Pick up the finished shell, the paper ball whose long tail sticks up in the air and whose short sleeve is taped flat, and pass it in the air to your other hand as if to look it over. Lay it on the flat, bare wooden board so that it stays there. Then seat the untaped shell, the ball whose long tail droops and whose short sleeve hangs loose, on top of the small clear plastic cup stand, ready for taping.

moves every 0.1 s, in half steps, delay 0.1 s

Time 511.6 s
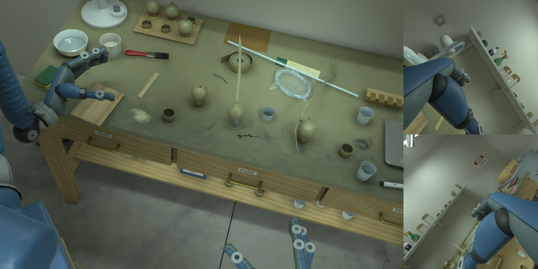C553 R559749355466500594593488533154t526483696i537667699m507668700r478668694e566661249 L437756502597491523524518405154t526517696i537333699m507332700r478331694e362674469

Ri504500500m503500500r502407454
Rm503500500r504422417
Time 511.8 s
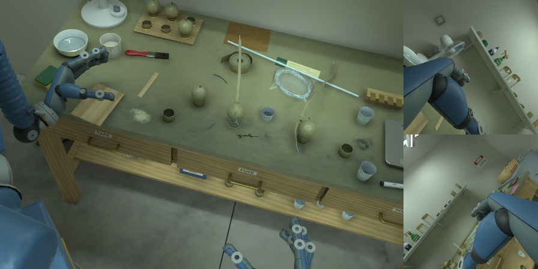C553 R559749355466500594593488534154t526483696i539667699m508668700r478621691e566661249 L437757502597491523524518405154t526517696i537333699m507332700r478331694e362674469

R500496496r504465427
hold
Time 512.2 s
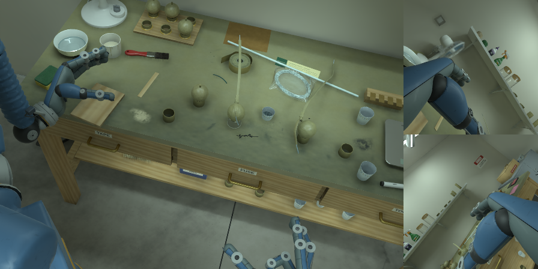C553 R559749355466500594593488534154t526482696i541667699m511668700r482565608e566661249 L437756502597491523524518405154t526517696i537333699m507332700r478331694e362674469

hold
Li502500500m501500500r500517502
Li503500500m502500500r500566490
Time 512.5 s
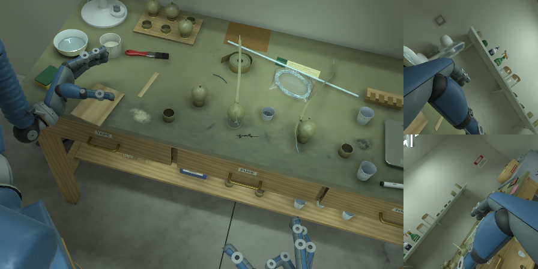C553 R559749355466500594593488534154t526482696i541667699m511668700r481564607e566661249 L437756502597491523524518405154t526517696i537333699m507332700r478331694e362674469

Li504500500m503500500r502593454
Lm503500500r504578417
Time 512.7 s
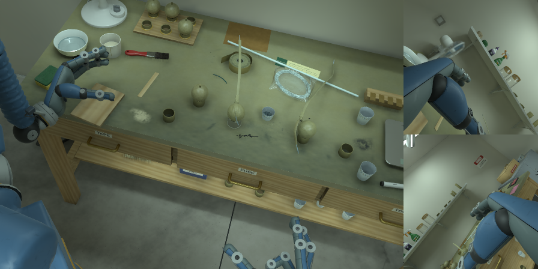C553 R559749355466500594593488534154t526482696i541667699m511668700r481564607e566661249 L437756502597491523524518405154t526517696i539333699m508332700r478359695e362674469

Lr504535427
hold
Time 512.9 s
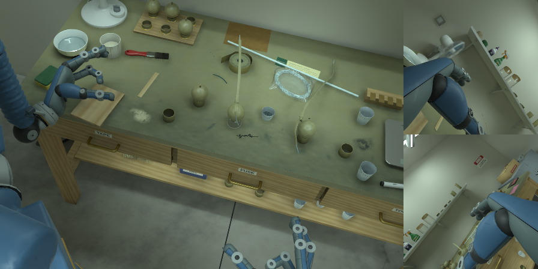C553 R559749355466500594593488534154t526482696i541667699m511668700r481564607e566661249 L437756502597491523524518405154t526517696i541333699m510332700r480429646e362674469

hold
R497498501t500501500i501498501m500499500
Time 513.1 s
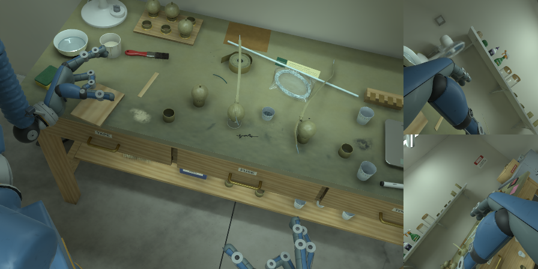C553 R559749355466500594593488534154t526482696i541667699m511668700r481564607e566661249 L437756502597491523524518405154t526518696i541333699m511332700r482435609e362674469

R498500519498500499500t500509502i501487501m500491500
R498502541495500496500t500514502i500485501m500488500
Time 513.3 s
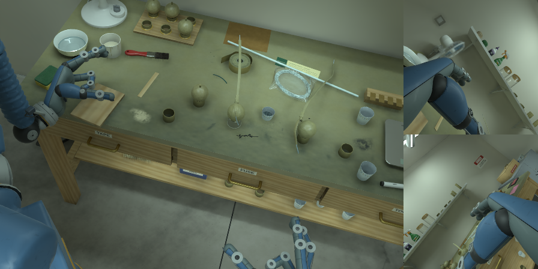C553 R559749355466500594593488533154t526482696i541667699m511668700r481564607e566661249 L437756502597491523524518405154t526518696i541333699m511332700r482435607e362674469

R499506571490502493500t500514502i500489500m500488500
R500508593486502491500t500508500i500490499m500488500
